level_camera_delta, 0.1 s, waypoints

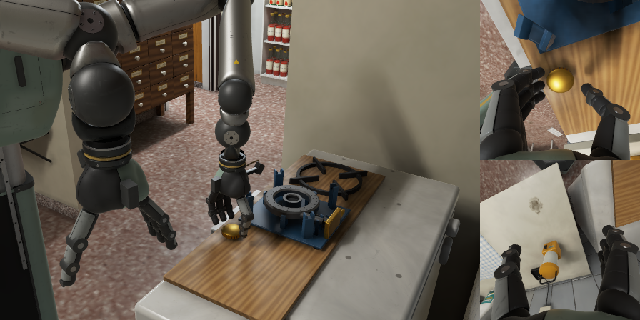R -162 424 558, 0 100 0, 74 0 67, 126, tips 0 -75 145, 23 74 147, 0 74 147, -23 74 147. L -5 640 966, 1 100 1, 61 0 -79, 60, tips 0 45 145, 23 -33 147, 0 -33 147, -23 -33 147. Base. Camera 1542, 1 44 90, 100 -2 0

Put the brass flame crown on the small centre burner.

R500500500500500500500 L499506500500500500488t500493500i500505500m500505500r500505500 B499500500
